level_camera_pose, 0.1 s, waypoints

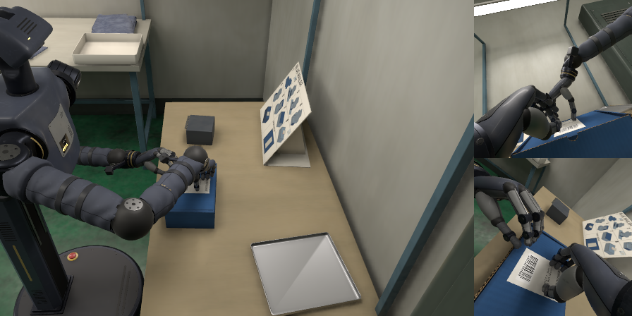R -93 905 981, 1 100 1, 9 -1 100, 39, tips 15 20 125, 21 74 126, 4 74 125, -13 74 121, -28 76 109. L -185 881 1002, 83 41 -38, -47 88 -8, 16, tips 15 -31 124, 21 -62 125, 4 -62 125, -12 -63 122, -27 -64 109. Base. Camera 1780, 3 63 78, 100 -4 0
R477726495501600501509499600039t500500500i500500500m500500500r500500500l500500500 L454720500583541462453588492016t500500500i500500500m500500500r500500500l500500500 B500500500

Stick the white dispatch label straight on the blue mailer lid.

R477726495501600500509500600039i500499500 L454718507583541462453588492015i500501500l499501500
